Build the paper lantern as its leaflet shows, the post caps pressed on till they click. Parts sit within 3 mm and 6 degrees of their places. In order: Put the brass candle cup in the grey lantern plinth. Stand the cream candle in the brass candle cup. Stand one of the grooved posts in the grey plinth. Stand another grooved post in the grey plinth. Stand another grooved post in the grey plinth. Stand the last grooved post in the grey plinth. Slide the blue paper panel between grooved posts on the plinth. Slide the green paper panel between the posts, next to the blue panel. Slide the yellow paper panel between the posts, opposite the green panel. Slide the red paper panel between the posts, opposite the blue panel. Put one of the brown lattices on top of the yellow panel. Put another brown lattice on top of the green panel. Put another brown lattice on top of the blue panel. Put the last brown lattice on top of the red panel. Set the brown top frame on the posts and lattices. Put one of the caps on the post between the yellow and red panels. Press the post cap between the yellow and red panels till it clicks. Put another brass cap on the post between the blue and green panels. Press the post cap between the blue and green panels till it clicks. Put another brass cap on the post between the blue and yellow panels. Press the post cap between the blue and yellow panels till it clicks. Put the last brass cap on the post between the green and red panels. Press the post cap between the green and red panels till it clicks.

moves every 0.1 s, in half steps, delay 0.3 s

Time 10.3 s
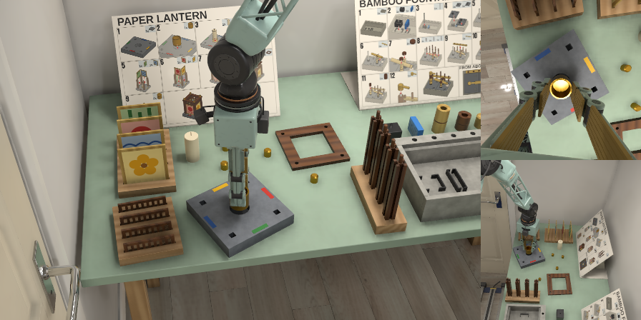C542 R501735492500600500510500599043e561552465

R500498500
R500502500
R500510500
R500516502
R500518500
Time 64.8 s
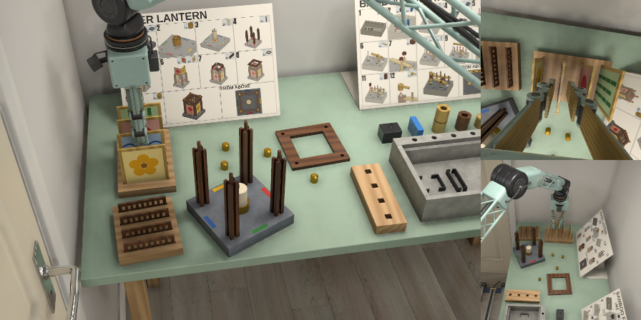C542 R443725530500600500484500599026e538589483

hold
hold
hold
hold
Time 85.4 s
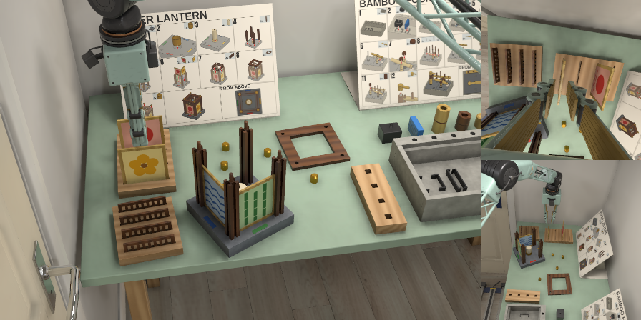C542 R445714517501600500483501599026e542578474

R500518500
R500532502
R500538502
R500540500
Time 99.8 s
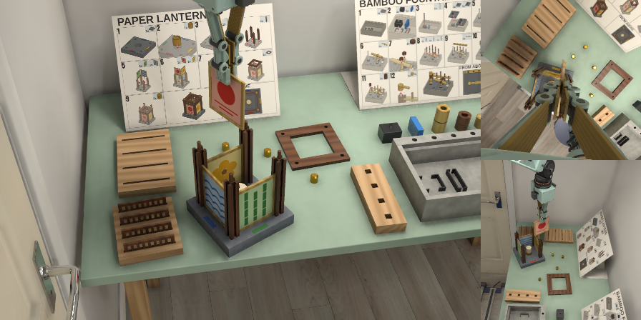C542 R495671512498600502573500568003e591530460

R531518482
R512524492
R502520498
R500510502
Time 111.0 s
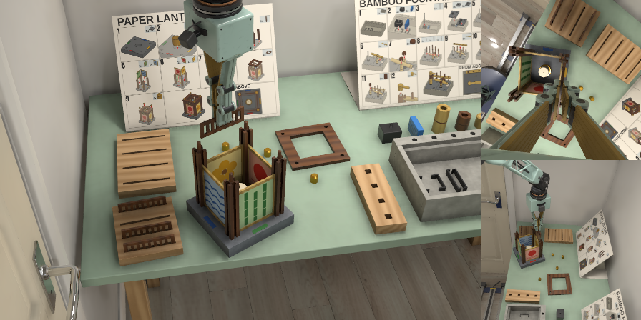C542 R492692505500600500443500582003e578538462

R500528500
R500526500
R500524500
R500522500
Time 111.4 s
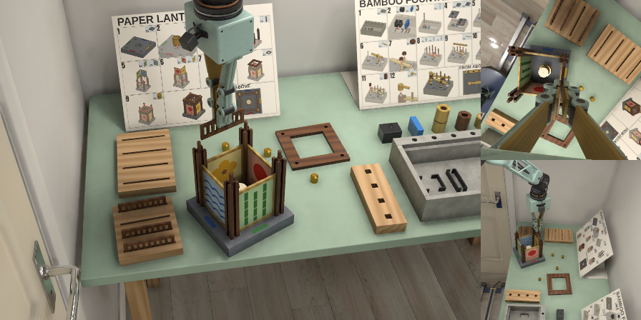C542 R492694505500600500443500582003e577539463

R500524500
R500528500
R500536500
R500538500
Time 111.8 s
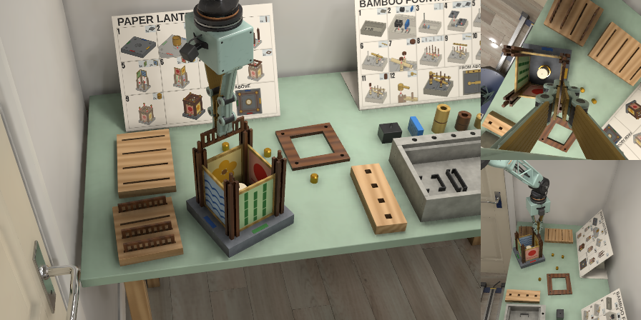C542 R492700505500600500443500582003e575541464

R500530500
R500518500
hold
hold
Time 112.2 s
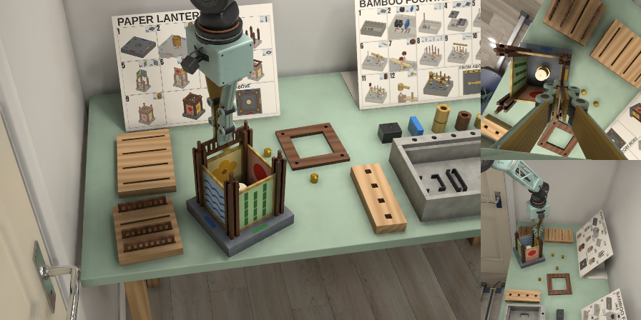C542 R492707505500600500443500582003e572544466

hold
R500502500500500500511
hold
hold
hold
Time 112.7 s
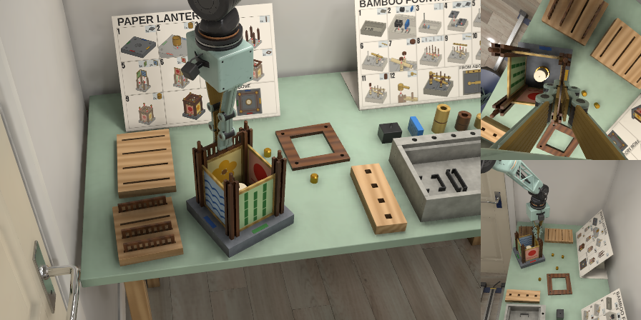C542 R492709505500600500443500582003e571545466

hold
hold
R500488500
R498474500
R494452499
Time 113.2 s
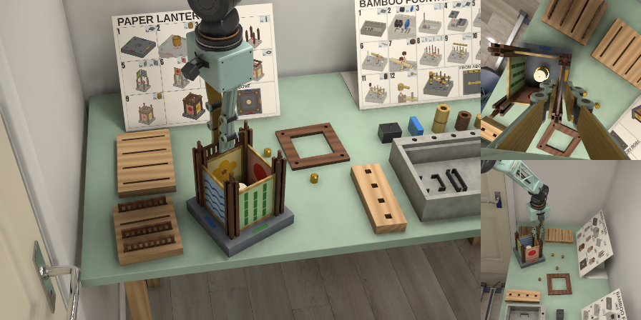C542 R492709505500600500443500582017e570545466

R484440496500504500500
R459440491500508500500
R432452485500510498503
R408474479498514498500
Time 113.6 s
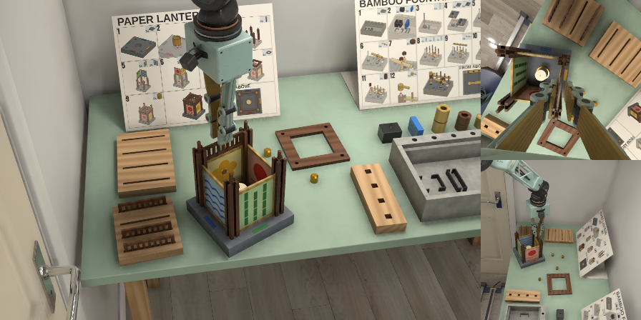C542 R491702505500600500444499583017e573543465

R397496477498516500500
R394522478500518500500
R399542477500518502500
R410562480501518504500
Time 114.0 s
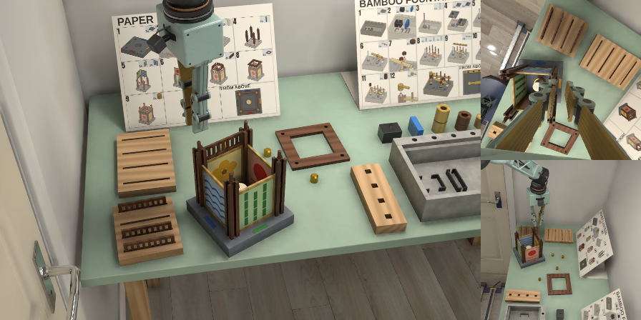C542 R477693501500600500451500587020e569544462

R422576482501518504500
R436588485501518504500
R447598488501516504500
R465600492501514504500
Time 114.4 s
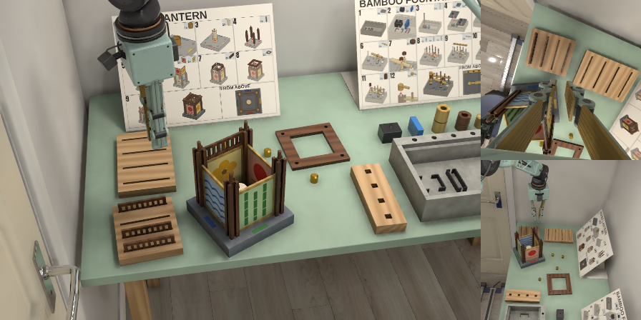C542 R457702497502600500463501593020e554558461

R479596495501510506500
R488580497501506506500
R494562499
R498544500
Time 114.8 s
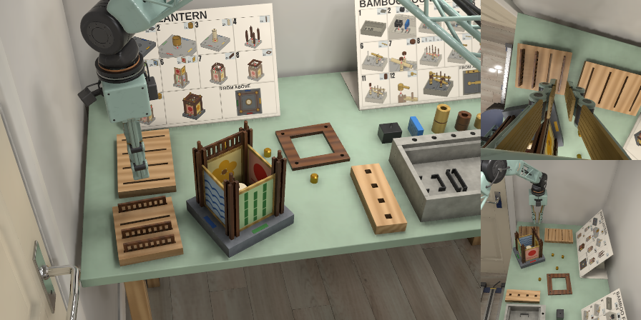C542 R447722495502600500474500597020e541573462

R502526500
R502512500
R500504500
hold
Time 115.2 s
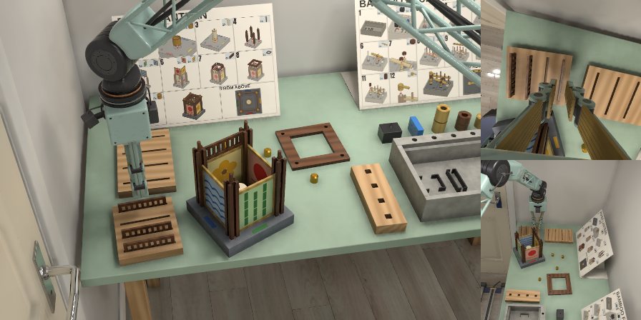C542 R446733494501600500476500597020e536580463

hold
R500512500
R498526500
R498540500
R498542500
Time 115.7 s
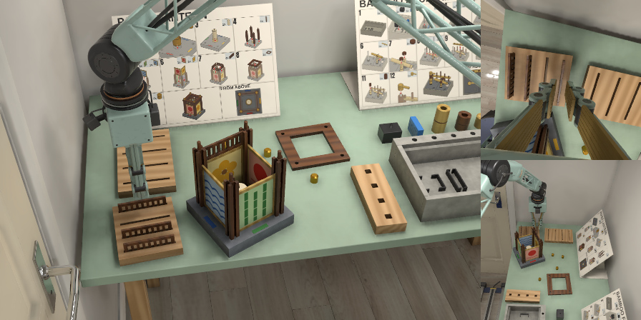C542 R446735494500600500476499597020e536580463

R500532500
R500520500
R500508500
hold
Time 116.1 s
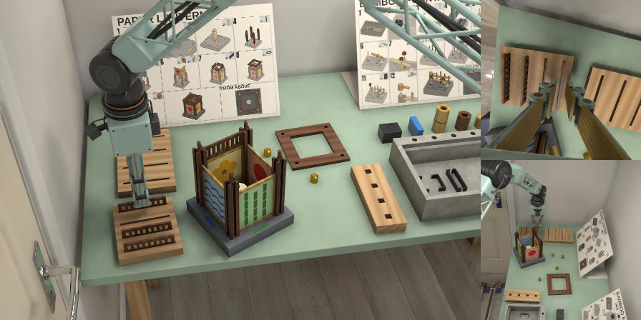C542 R446742494500600500476500597020e534584464

hold
R500500500500500500480
hold
hold
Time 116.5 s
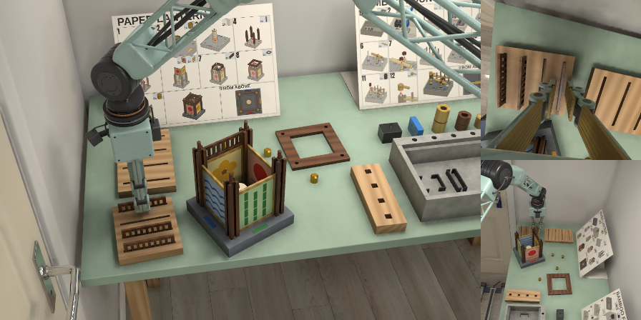C542 R446744494500600500476500597020e533586464

hold
hold
hold
hold
hold
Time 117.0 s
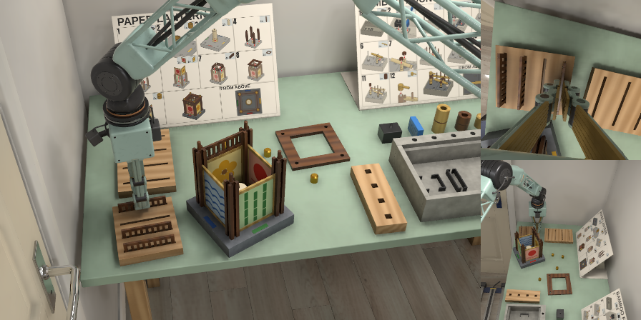C542 R446744494500600500476500597004e533586464

R500488500
R500474500
R502454500
R502440500
R504418499498496498500
R507402497498492498500
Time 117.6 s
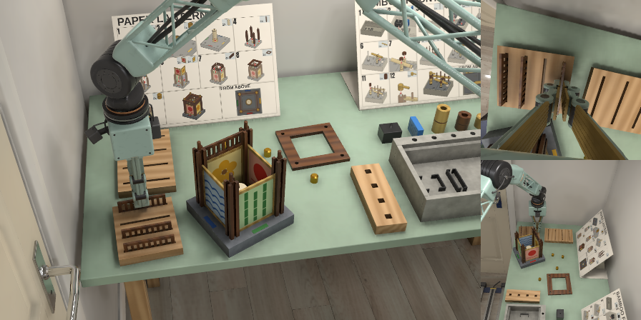C542 R446743494500600500476499597003e534584464

R513394497498492498500
R519392496498490498500
R526394494500488498500
R535396491498488498500
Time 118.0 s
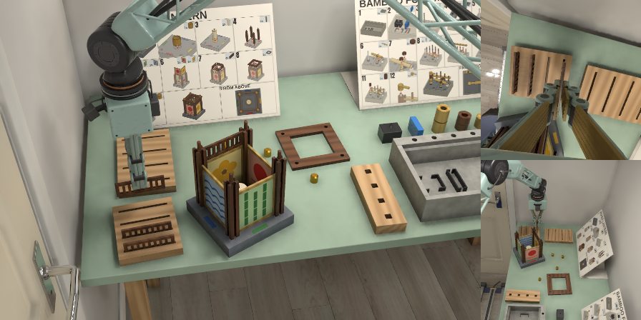C542 R446726494499600500473499596003e540575462

R545400490498488498500
R554406490499488496500
R565414486499488496500
R575424484499488496500
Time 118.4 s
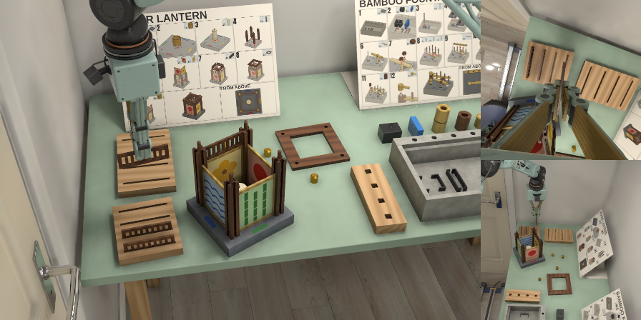C542 R451706493498600501466499594003e550560459

R586436481499486496500
R595448478499486496500
R602466476499488496500
R606482475497490495500
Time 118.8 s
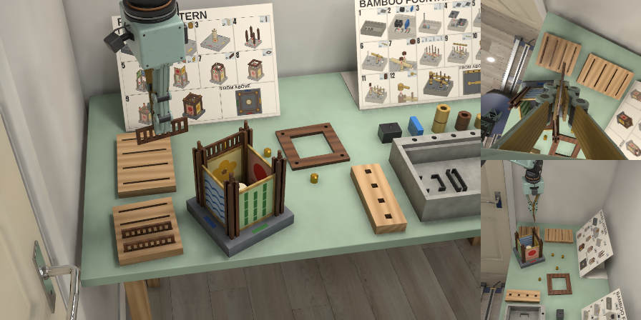C542 R465685490498600501457498590003e565545455

R606502475497490493500
R604516476499490494500
R595534478499492496500
R582548482499494496500
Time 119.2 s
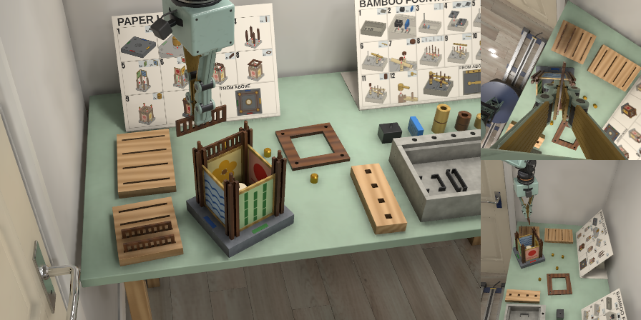C542 R486677485497600501449498586003e583532450

R554554490
R528552494
R511540498
R504526499
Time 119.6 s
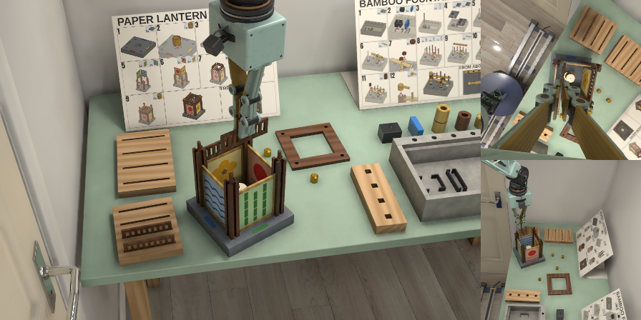C542 R506683481498600501444498583003e594525447

R500510498
hold
R500500500
hold
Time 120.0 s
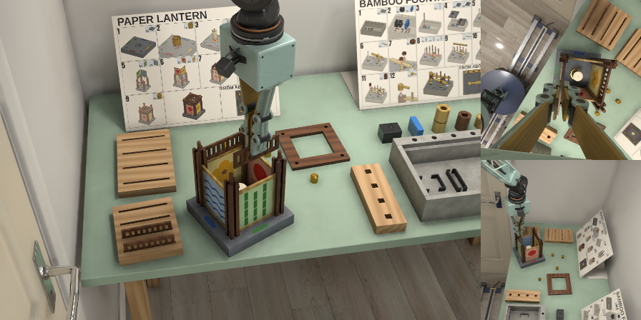C542 R510692480500600500444500583003e590527449

R500502500
R500510500
R498518500500500502500
R498526500
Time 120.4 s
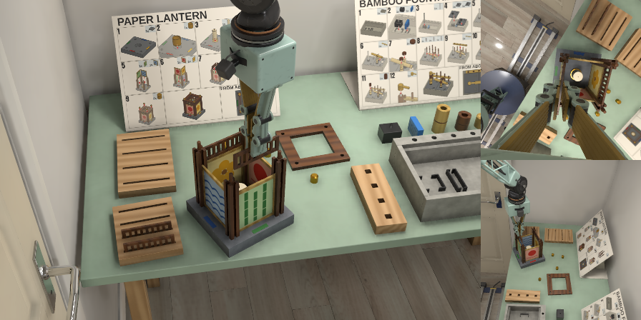C542 R510692480500600500444500583003e590527449

R500526500
R500524500
R500522500
R500524500
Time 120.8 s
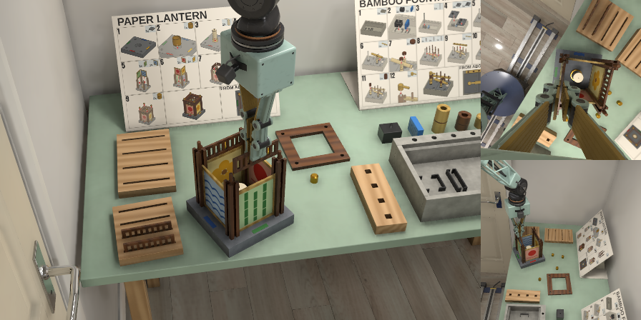C542 R509696480499600500444500583003e588528449

R500530500
R500534500
R500538500
R500530500
